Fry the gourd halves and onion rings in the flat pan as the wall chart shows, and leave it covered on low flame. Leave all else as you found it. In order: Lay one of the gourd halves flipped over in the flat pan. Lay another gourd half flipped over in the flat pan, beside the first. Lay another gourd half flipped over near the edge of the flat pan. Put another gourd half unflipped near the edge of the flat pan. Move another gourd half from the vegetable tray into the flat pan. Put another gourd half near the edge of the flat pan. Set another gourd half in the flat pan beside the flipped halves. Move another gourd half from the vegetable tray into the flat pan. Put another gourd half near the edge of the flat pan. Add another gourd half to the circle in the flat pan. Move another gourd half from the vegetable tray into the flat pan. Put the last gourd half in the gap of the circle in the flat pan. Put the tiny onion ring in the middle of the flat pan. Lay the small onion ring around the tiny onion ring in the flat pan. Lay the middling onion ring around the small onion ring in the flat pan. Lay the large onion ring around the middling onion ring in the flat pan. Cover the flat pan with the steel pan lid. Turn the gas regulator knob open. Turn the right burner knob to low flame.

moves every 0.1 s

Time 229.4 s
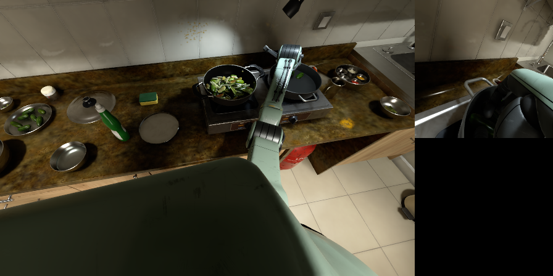C558 R595633437496595530575483564008t524536630i524573630m508554575r486552568e547610320 E576558

R500507500
hold
hold
Rt500503499i500497499
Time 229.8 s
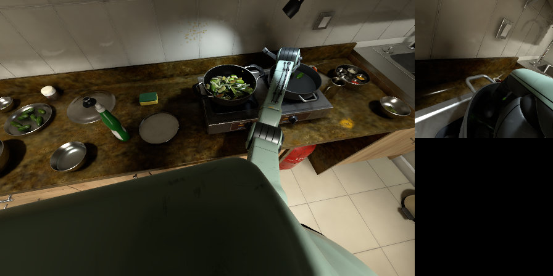C558 R595636437496595531575483564009t523536629i524574631m508554575r486552568e547611320 E576558

Rt500501500i500499500
Rt500499500i500501500
hold
Rt500498500i500501500
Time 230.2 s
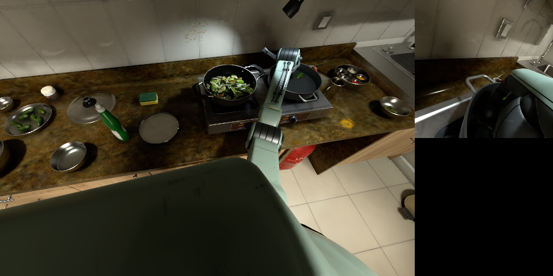C558 R595636437496595531575483564009t523536629i524575631m508554575r486552568e547611320 E576558

Ri500502500
Rt500494502i499504500
Rt500493502i499504500
Rt500493501
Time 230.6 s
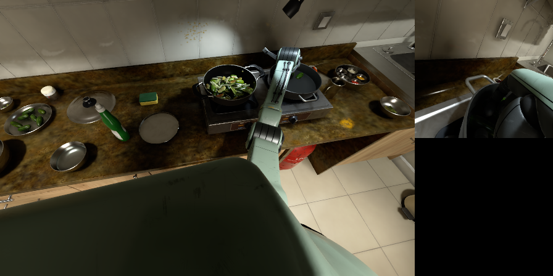C557 R595635437496595531575482564015t523532629i523578631m508554575r486552568e547610320 E576558

Rt500495500
R500500500
R500494500
R500485500
